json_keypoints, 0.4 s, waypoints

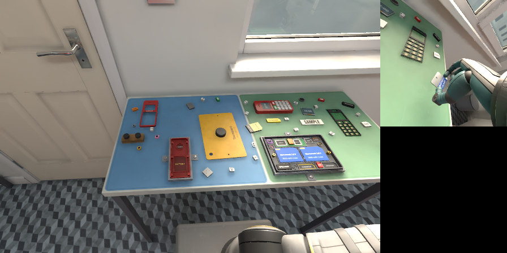R 346 -523 844, 0 0 -100, 84 -55 0, 18, tips 14 18 91, 14 59 92, 5 37 54. Base. Head -3 48. Camera 18 153 1327, 67 -4 -74, -5 -100 0
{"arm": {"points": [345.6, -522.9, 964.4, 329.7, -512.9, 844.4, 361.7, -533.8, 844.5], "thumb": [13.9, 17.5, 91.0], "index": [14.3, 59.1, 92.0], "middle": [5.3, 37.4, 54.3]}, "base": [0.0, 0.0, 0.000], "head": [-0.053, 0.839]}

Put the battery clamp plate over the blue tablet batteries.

{"arm": {"points": [346.4, -524.8, 963.2, 336.8, -519.0, 843.1, 356.1, -531.6, 843.2], "thumb": [13.7, 20.6, 89.6], "index": [14.3, 53.7, 90.3], "middle": [5.4, 37.5, 54.2]}, "base": [-3.3, 15.9, 0.000], "head": [-0.056, 0.839]}
